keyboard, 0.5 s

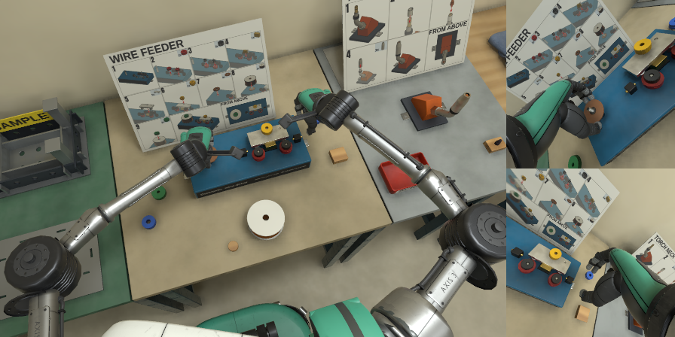R 111 813 502, 1 100 0, -24 0 97, 44, tips 15 17 124, 24 76 125, 6 76 126, -10 41 66, -22 39 59. L -149 887 450, 0 100 2, 6 2 -100, 47, tips 15 -15 124, 24 -78 125, 6 -77 125, -10 -40 62, -22 -39 56. Camera 986, -3 91 41, 100 3 0

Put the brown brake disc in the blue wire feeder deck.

L> f6 x15 thumb 0 -3 0 index 0 2 0 middle 0 2 0 ring 0 -1 -3 little 0 -1 -2
